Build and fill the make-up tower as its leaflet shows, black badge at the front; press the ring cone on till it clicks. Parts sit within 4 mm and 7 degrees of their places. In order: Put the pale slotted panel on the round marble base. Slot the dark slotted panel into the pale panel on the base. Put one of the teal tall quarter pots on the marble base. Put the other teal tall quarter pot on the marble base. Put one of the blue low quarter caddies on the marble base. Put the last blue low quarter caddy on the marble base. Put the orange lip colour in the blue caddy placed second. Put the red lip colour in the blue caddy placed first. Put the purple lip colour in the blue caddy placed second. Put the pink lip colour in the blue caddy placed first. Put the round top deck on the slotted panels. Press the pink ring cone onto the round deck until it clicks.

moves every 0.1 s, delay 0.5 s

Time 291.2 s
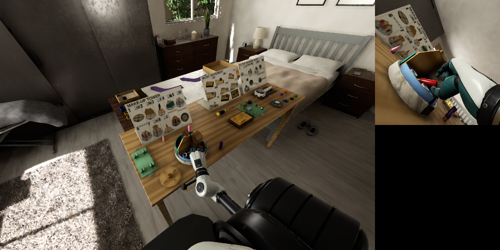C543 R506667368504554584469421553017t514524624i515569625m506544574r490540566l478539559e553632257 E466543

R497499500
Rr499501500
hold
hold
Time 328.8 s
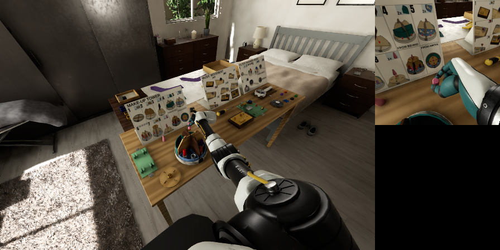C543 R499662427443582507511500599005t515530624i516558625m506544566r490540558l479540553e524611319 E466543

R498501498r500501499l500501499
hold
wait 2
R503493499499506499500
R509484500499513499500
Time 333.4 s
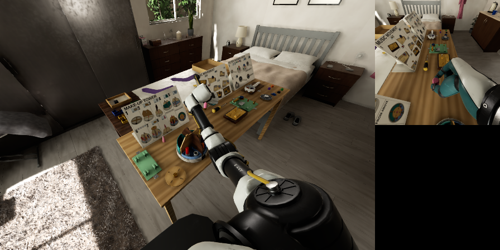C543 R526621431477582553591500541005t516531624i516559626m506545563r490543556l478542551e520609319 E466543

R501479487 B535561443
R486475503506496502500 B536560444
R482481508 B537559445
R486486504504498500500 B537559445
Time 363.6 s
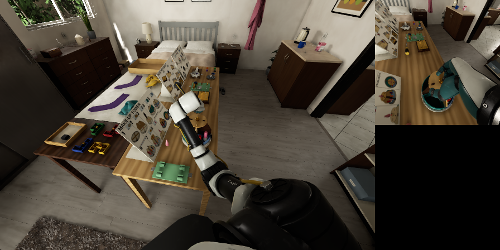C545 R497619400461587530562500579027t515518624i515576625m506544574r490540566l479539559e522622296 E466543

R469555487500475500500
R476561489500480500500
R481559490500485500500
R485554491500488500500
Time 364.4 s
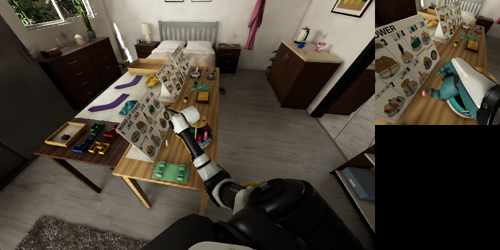C545 R473648390450587498497501600027t515517624i515576625m506544574r490540566l479539559e524628288 E466543

R497506496500498499500
hold
hold
R498501496
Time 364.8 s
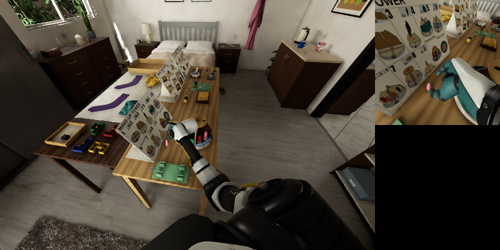C545 R469662389450586493488501599027t515517624i515576625m506544574r490540566l479539559e523629286 E466543

hold
hold
R492513498
R487525500501499500500
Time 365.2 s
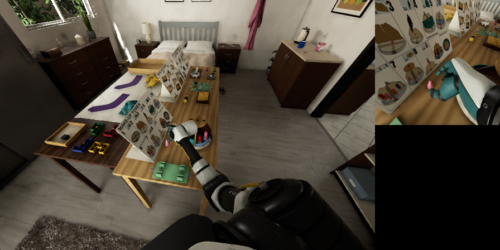C545 R469663389451587493486501599027t515517624i515576625m506544574r490540566l479539559e523629286 E466543

R485530501
R487527500
R491521499
R494515498
R496511497
R497508496501499500500
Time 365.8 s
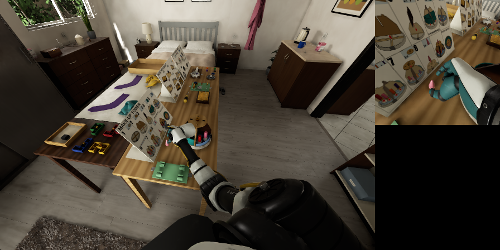C545 R466671390450587493486500599027t515517624i515576625m506544574r490540566l479539559e519628287 E466543

hold
R497498496
hold
hold
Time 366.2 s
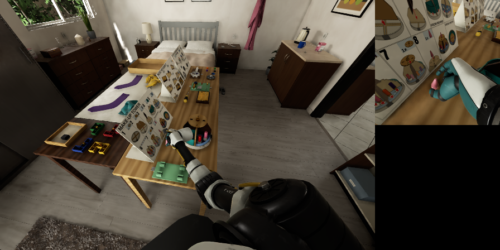C545 R464679391451587493486500599027t515517624i515576625m506544574r490540566l479539559e516627288 E466543

Rt500505500i500495500
hold
Ri500495500
Rt500504500i500495500
Ri500495500
Rt500503500i500495500
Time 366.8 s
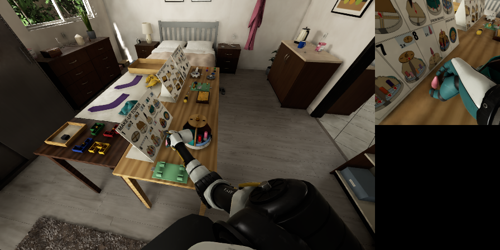C545 R464681391450587493486500599027t515517624i515576625m506544574r490540566l479539559e516627288 E466543

Rt500503500i500495500
Rt499504500i500495500
Ri500495500
Rt499504500i500495500
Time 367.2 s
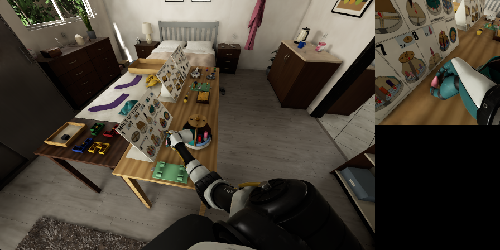C545 R464681391450587493486500599019t516523624i515569625m506544574r490540566l479539559e516627288 E466543

Rt500504500i500495500
Rt501500500i500498500
Rt501511497i502488496m500500499r500500499l500500499
Rt502523492i504477490m500500497r500500497l500500497
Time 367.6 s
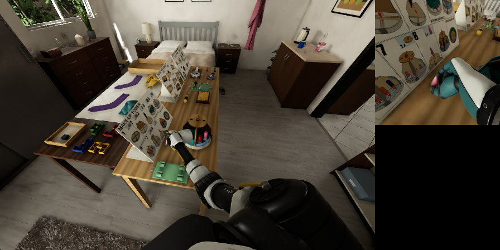C545 R464681391450587493486500599011t515527624i516563626m506544574r490540566l479539559e516627288 E466543

Rt503532486i506469484
Rt503532486m500500497r500500497l501501497
Rt504533486i507469484m500500497r500500497l501501498
Rt504533486i506468483m500500497l501501498
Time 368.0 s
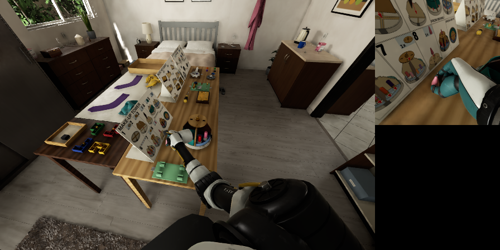C545 R464681391450587493486500599009t515528625i515561626m506544574r490540566l479539559e516627289 E466543

R497493496i506467482m500500497r500500497l500500498
R497488496t505534485i507467482m500500497l500500498
R497484496m500500497r500501497l500500498
R497481496m500500497r500501497l500501498
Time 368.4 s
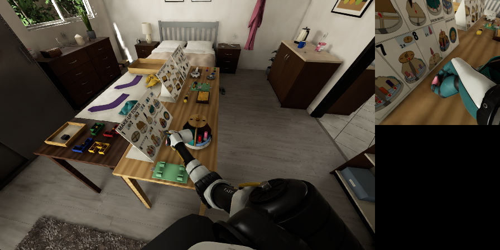C545 R464681391450587493486500599006t515531624i516559625m506544571r490540563l479540556e516627288 E466543

R497483496500499499500m500500497l500501498
R498491496
Rm500501498r499501499l500501499
R498501496
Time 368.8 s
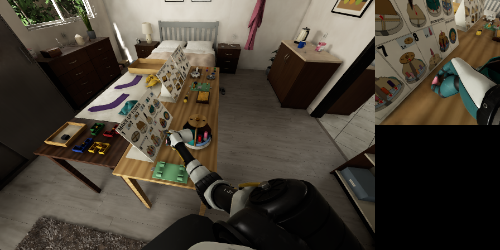C545 R464677391450587493486500599006t515531624i516558625m507544567r490540559l479540553e516627288 E466543

hold
Rr500501499
R498497496500500500500
R502485497
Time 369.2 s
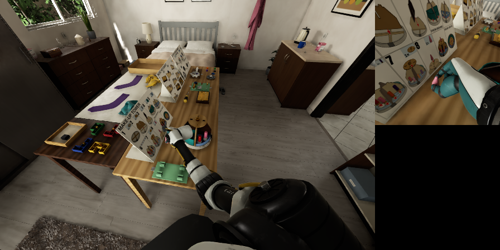C545 R464673391451587493486500599006t515531624i516558625m507545564r490541557l478542551e517627288 E466543

R506470499500501500500
R509455501500501500500
R512446501500501499500
R513439502500502499500
R514438503500502500500
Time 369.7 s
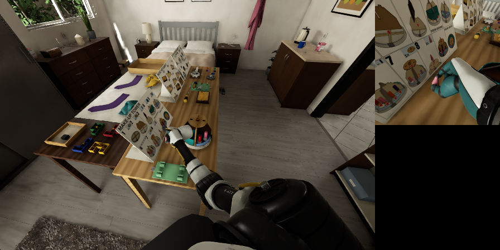C545 R464670391450587494487500599006t515531624i516558625m507545563r490543556l478542551e518627288 E466543

R518438504500503500500
R524443506499504500500
R537458509499506499500
R550475513500508499500
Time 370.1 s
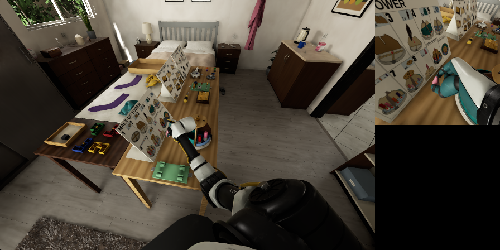C545 R470649393450587496491499600006t515531624i516558625m507545563r490543556l478542551e522626291 E466543

R555490514500509500500
R553498514500509500500
R545506511501508500500
R537509509502507500500
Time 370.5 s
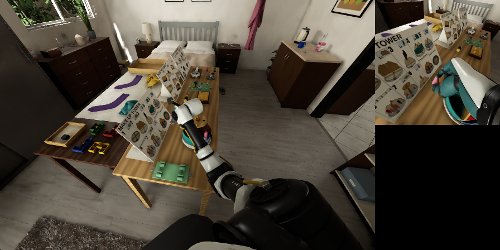C545 R479628396449586499497500600006t515531624i516558625m507545563r490543556l478542551e532621299 E466543

R527510505502505500500
R520507503502503500500
R509501500
R500496497501500500500
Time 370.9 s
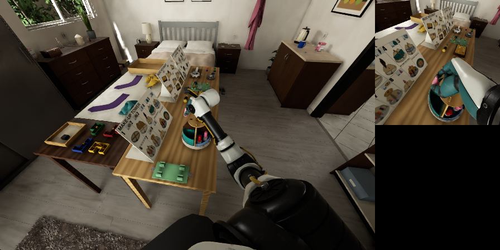C545 R502624403449586505511500599006t515531624i516558625m507545563r490543556l478542551e553614301 E466543

R495494495
hold
hold
R494494495
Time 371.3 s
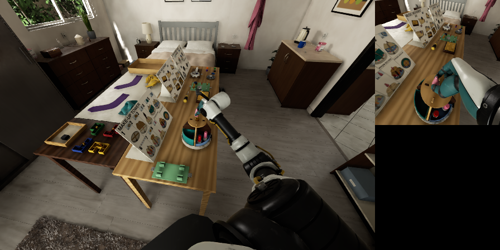C545 R514630407450586510518500598006t515531624i516558625m507545563r490543556l478542551e562611299 E466543

R493496495
R493498495502499500500
R493498495
R494498495
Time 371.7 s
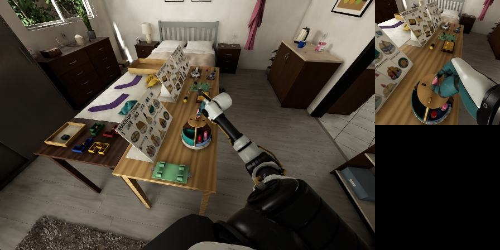C545 R515631407450586509519501598006t515531624i516558625m507545563r490543556l478542551e562611299 E466543

R495498495502499500500
R495497496
R495497496
R494497496t506535484
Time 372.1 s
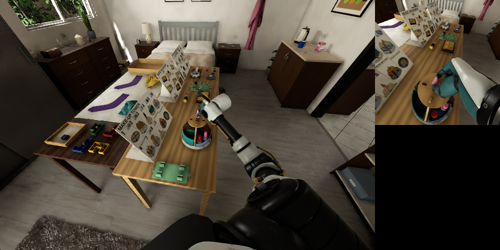C545 R514632407450586510520500598006t515531624i516558625m507545563r490543556l478542551e561612298 E466543

R494497496
R495497496
R495497495
R495498495
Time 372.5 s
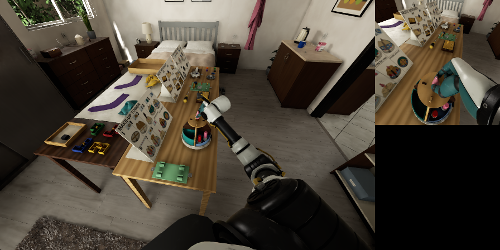C545 R514634407450586510520500598006t515531624i516558625m507545563r490543556l478542551e560613298 E466543

R495499495
R495500496
R495502496
R495503496
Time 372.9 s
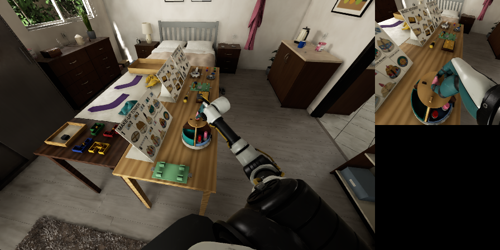C545 R514635407450586510520500598006t516531624i516559625m507545563r490543556l478542551e560614297 E466543

R495505496
R495506496
R495507496
R494509496t502534485
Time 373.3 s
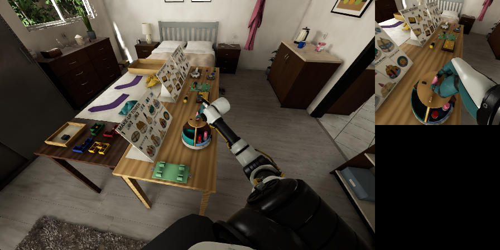C545 R514636408450586511520499598006t517531624i516559625m507545563r490543556l478542551e560614298 E466543

R494495499501499500500
hold
R495497499
hold
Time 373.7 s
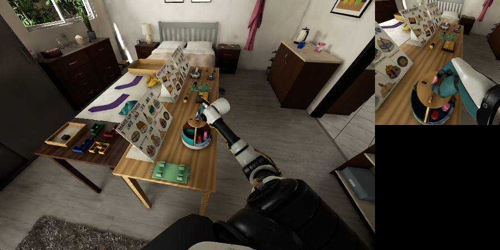C544 R514636408450586512519498598006t518530624i516558625m507545563r490543556l478542551e559614299 E466543

R498498494
hold
hold
R496496497
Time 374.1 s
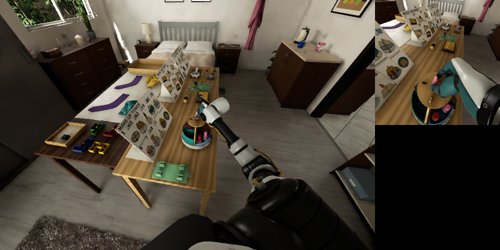C545 R513635408449585512519498598007t517530624i516558625m507545563r490543556l478542551e559614298 E466543

R496494497
R496493497
R496492497
hold
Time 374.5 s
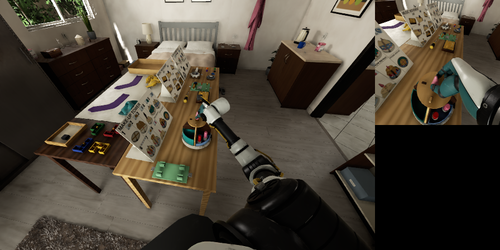C545 R514636408449585511519498598007t517530624i516558625m507545563r490543556l478542551e559614298 E466543

hold
hold
hold
hold
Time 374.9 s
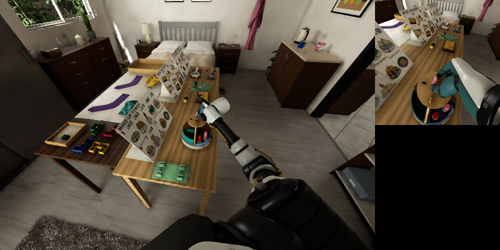C545 R514635408449586511520499598007t517530624i516558625m507545563r490543556l478542551e559614298 E466543

R495491496
R495490496
hold
hold
hold
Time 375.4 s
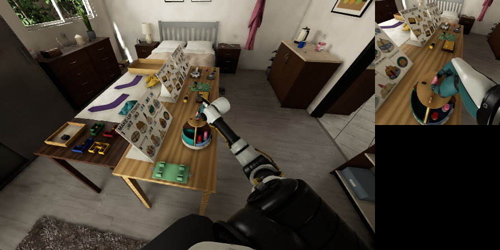C545 R514635408450586511520499598007t517530624i516558625m507545563r490543556l478542551e560614298 E466543

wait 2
R494494496t504535484
R494495496t503527490i505475488
Rt501510497i502491497
R495494496t500499500i500501500
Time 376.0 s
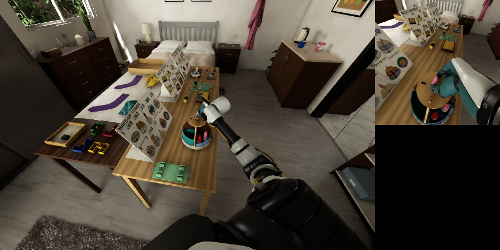C545 R514635408450586511520499598006t517530624i516558625m507545563r490543556l478542551e560614298 E466543

Rt500497500i500503500
Rt499496500i499505500
Rt499492500i499512500m500498503r500500503l501498503
Rt498493500m500499504r500499504l500499503
Rt498496500m500499507r500498507l500499504
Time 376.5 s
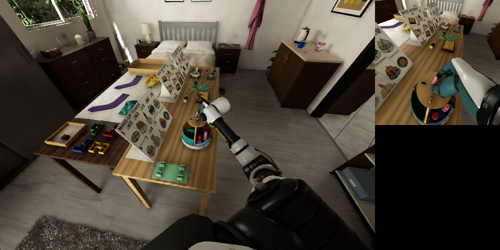C545 R514635408450586511520499598008t517529624i516559625m507545563r490543556l478542551e560614298 E466543

Rt499500500i500502500m500500506r500499504l500499502
Rt499502500m500500506r500500504l501497504
Rt500502500m499500504r500500502l501498503
Rr500500502l501499504
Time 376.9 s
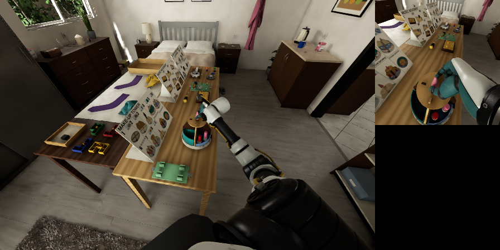C545 R514636408450586511520499598020t516521624i515569625m507544565r490542558l478541553e560614297 E466543

Rr500500502l500500502
Rm500500501r500500502
Rr500499501l500501501
hold
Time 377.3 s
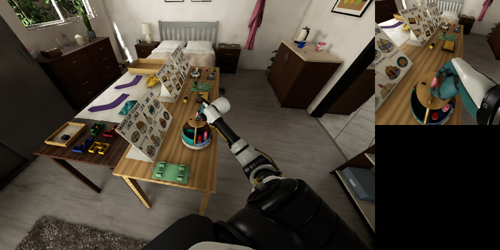C545 R514636408450586511520499598021t515521624i515572625m507544573r490541564l479538557e560614297 E466543

hold
R494492495
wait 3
R495482496
R496472496
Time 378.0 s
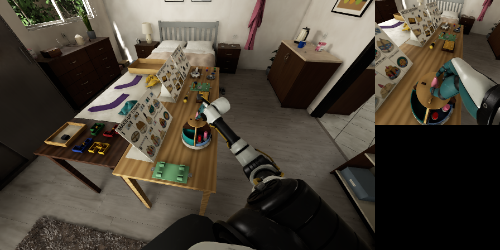C545 R514635408450586511520499598021t515522624i515572625m506544574r490540566l479539560e560614297 E466543

R497465496
R500465497502499500500t500494500i500506500
R512471502502501500500t500482500i500518500
R524481506502503500500t500483500
R536489511502505500500
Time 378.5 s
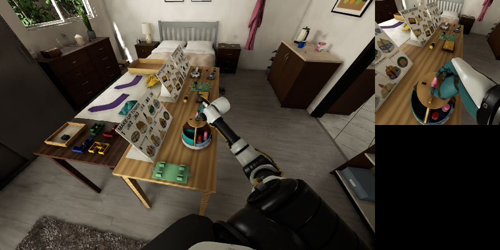C545 R514632408450586511520499598021t515522624i515572625m506544574r490540566l479539560e561612298 E466543

R542493513502507501500
R541492513502507502500
R537489512503507502500
R529487510504506502500
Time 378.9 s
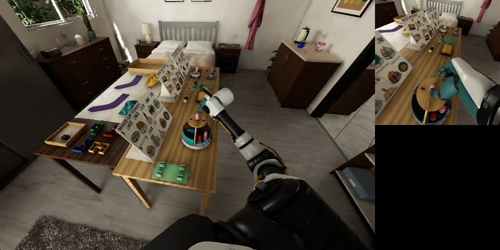C545 R521623411450586513523499597041t515508625i515586626m506544574r490540566l479539560e567606301 E466543

R520484507505505503500
R512484504505503503500
R505483500505502503500
R493480496
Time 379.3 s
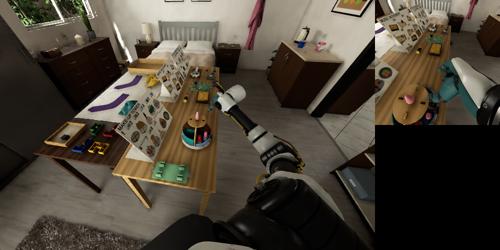C545 R539625418451585517534501594047t515504624i515589625m506544574r490540566l479539560e574598302 E466543

R485479493
R480480491504499503500
R479480490
hold
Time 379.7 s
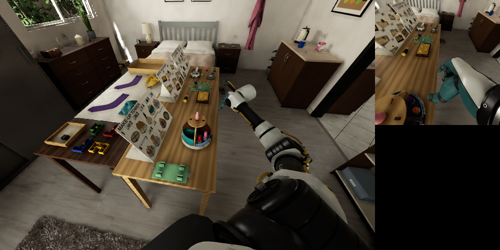C545 R555628424453586521542501591047t515504624i515589625m506544574r490540566l479539560e576595303 E466543

hold
hold
hold
hold
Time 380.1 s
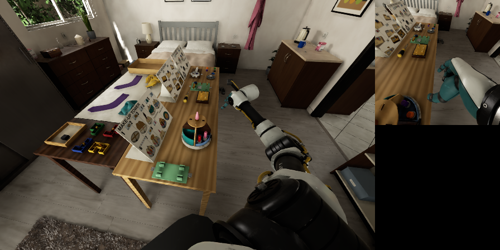C545 R557628425454586522543501590047t515504624i515589625m506544574r490540566l479539560e575595303 E466543

hold
hold
hold
hold
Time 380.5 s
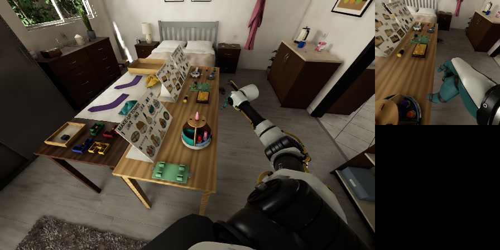C545 R557628425454586522543501590047t515504624i515589625m506544574r490540566l479539560e575595303 E466543

hold
hold
hold
hold
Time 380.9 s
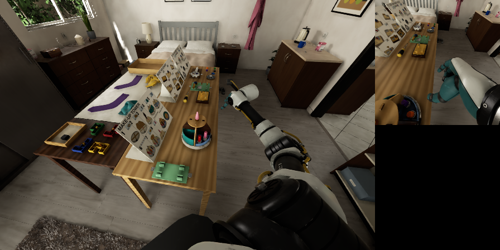C545 R557628425454586522543501590047t515504624i515589625m506544574r490540566l479539560e575595303 E466543

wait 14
R479479490
done
